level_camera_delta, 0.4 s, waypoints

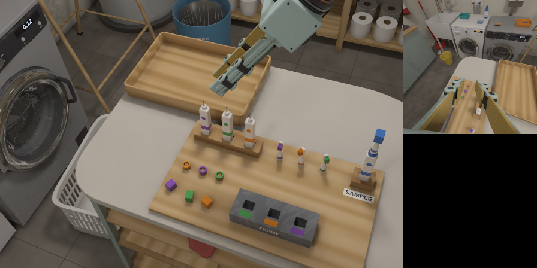R -4 662 677, -63 78 -2, 17 16 97, 36. Camera 1839, -6 78 62, 100 8 0

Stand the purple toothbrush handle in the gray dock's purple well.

R449626569518528496500
